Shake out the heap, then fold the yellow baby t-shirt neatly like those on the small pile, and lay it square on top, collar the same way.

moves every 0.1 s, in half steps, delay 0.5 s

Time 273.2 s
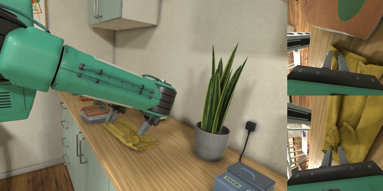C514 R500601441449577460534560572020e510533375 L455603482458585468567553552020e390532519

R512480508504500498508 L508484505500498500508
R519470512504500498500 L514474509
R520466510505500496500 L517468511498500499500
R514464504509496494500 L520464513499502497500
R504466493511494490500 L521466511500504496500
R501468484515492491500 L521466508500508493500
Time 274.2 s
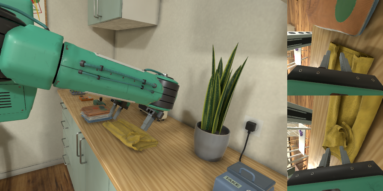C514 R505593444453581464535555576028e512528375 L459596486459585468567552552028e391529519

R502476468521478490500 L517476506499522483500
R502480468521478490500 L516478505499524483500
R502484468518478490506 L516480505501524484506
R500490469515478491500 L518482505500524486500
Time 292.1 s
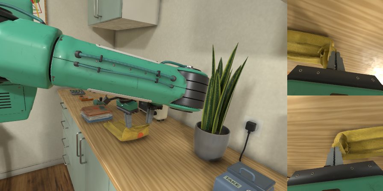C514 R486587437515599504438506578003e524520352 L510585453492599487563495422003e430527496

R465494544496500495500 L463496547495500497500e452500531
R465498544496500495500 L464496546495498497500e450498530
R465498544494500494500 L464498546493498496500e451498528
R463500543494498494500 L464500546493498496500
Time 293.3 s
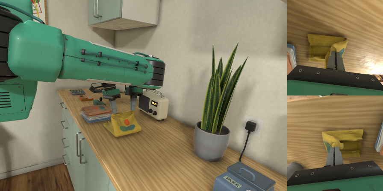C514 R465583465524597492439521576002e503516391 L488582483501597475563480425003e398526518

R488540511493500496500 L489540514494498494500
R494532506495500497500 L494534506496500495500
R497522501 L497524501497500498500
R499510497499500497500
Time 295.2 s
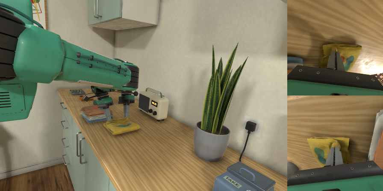C514 R457599476532593482441535573002e482523406 L480598494509593464563467429003e382535520

R496500500497500498500e484534499 L497500501491498492500
L498500499
hold
hold
hold
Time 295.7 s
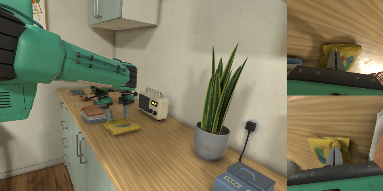C514 R456599476534592479442538572002e479524408 L480598494511592462562464431003e381536520

R499498497500500500519 L499496497500500500519
hold
hold
hold
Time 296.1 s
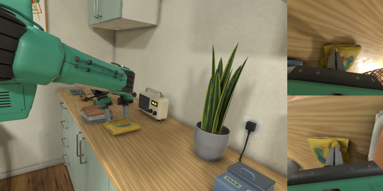C514 R456600476535591477442540571002e478528407 L479599495514590458562459433003e379535521

hold
hold
R499496497 L496494502
R498496499500500500503e493512500 L495490504500500500503
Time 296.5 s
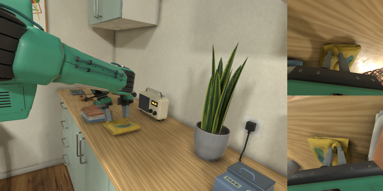C514 R456600476535591477442540571022e478528407 L479599495514590458562459433022e379535521

Re493510500 L496492502500500500503
hold
R500498496501500498497 L498498499
hold
R499498497500500500500
hold
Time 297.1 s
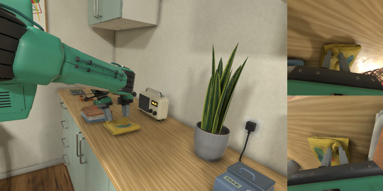C514 R456599477535591477442540571024e478528407 L479598496514590458562459433025e378535521

hold
L499498497500500500497
R499498497500500500503
hold
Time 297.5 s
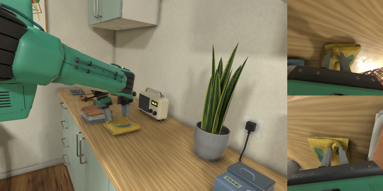C514 R456599477535591477443540572021e478529407 L479598496514590458562459433025e378535521

hold
R500498496500500500497
hold
R499498497 L499496497500500500503
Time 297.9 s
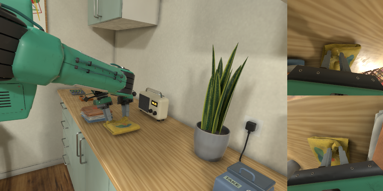C514 R456599477535591477443540571021e477529407 L479598496514590458562459433022e378535521

hold
L499498497
L499498497500500500497
hold
R499498497500500500503
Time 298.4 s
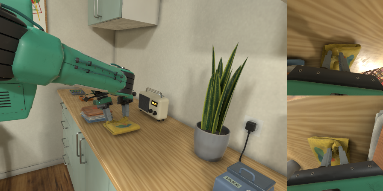C514 R456600477535591477443540571021e477529407 L479598496514589458562459433022e378535521

hold
R498498496500500500497
hold
hold
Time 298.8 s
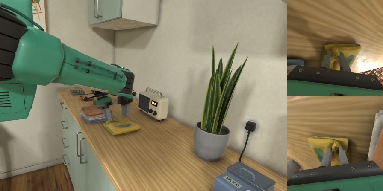C514 R456600477535591477443540571021e477529407 L479598496514589457562459433022e378535521

L499498497500500500503
hold
hold
R500496496502500501503 L498498496502500501497
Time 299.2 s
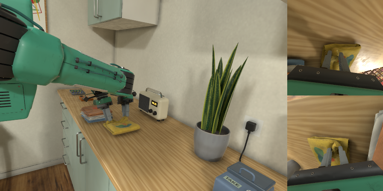C514 R456600477535591477443540571021e477529407 L479598496514589457562459433022e378535521

hold
R500498500503500499497 L498498499503502502500
R496500502505500503500 L497498501505502503500
R493500507510500506500 L495500504510502506500
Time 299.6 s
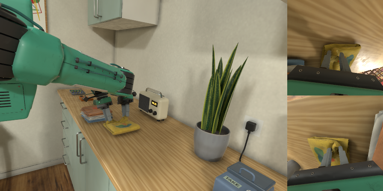C514 R456600477535591477443540571021e477529407 L479598496514589457562458433025e378535521

R492498509514500509500 L493502507514502509500
R491498511515500510500 L491500511516504512500
R487498513517500513500 L487498513519504515500
R485498516521500516500 L486498515522504514500
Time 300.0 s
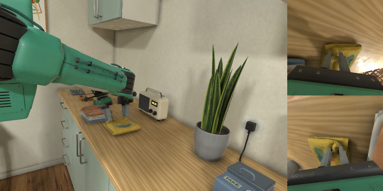C514 R456599477535591478442539572021e478529407 L478598496512590459562460432022e379535521

R487496517523500517500 L486498515520504513500
R484494518523502517500 L485494516520504513500
R485494516523502517520 L485492516520504513520
R488490511516500512500 L490488512517504511500
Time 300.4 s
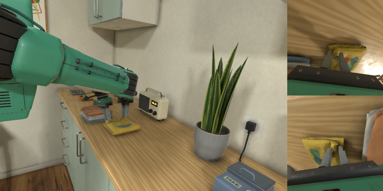C514 R454600480528595487440528575021e480529405 L477598498505594468563472427022e381533521

R496484502507500507500 L494486506512502508500
R497474498 L498476499508502505500
R499466494502500501500 L500466496507500504500
R500460493 L503460492
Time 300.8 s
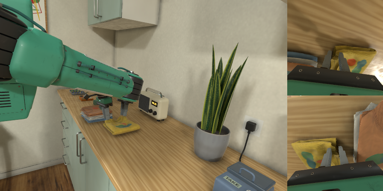C514 R451599484516599502438509578021e485531401 L474598502495598482563489423022e384530521

R501458491e508488498 L505458492503500502500
R501464491 L505464492
R502472494 L505472492
R502482494 L503482495
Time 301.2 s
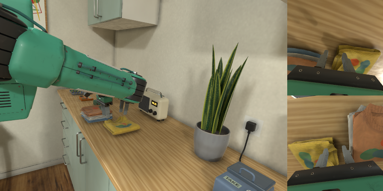C514 R450595485512599507438501579041e488531399 L473595504489599490562499421042e387527521

hold
hold
hold
R499504497497500498500 L499504494497500498500
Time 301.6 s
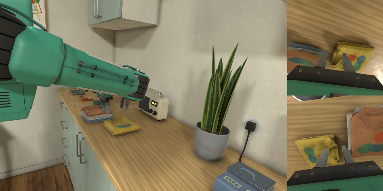C514 R450588484511599508438501579041e490528399 L474587503488599492562501421042e389524522

R499508494493500496500 L500508493494500494500
R498514492490502494500 L501514491489500491500
R499520490489502491500 L502518489488500490500
R499526490488502490500 L501526487486498489500
R499528490486502491500 L502528485486500489500
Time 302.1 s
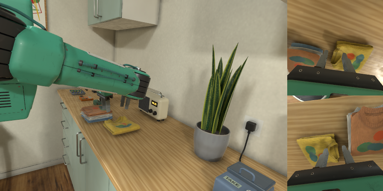C514 R450586483511599508438501579041e491527399 L474586502488599492562501421042e389524522

R502530489488502492500 L501530487488500490500e487516499
R503528492492502495500 L502530489491500492500
R503530492493502496500 L501530491494500494500
R504530493498504496500 L499530490498502496500
